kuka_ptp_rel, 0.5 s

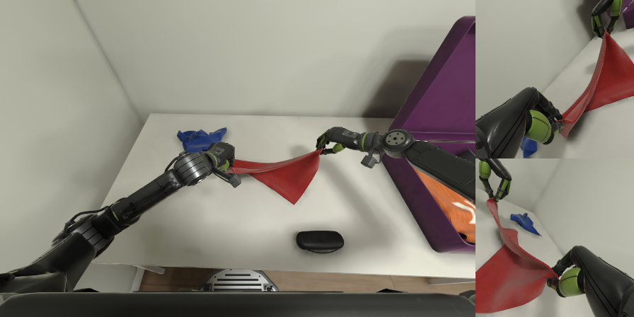R joints 51 68 -67 89 120 -30 -51, 531 -307 172, 22 25 -94, 70 63 33, 0, tips 15 38 125, 21 50 126, 7 50 126, -13 47 122, -28 49 109. L joints 32 28 -52 119 13 -70 40, 468 29 168, 23 -12 -97, -88 40 -26, 0, tips 16 -34 123, 21 -49 125, 4 -42 123, -12 -47 122, -28 -49 110. Torso joints 475. Base. Head 0 52. Camera 98 -2 676, 62 0 -79, 0 -100 0

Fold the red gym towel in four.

R: PTP_REL {A1 4.16, A2 11.55, A3 -1.20, A4 19.43, A5 -11.69, A6 5.52, A7 17.82}
L: PTP_REL {A1 4.55, A2 13.30, A3 6.04, A4 8.90, A5 17.95, A6 5.95, A7 -6.75}
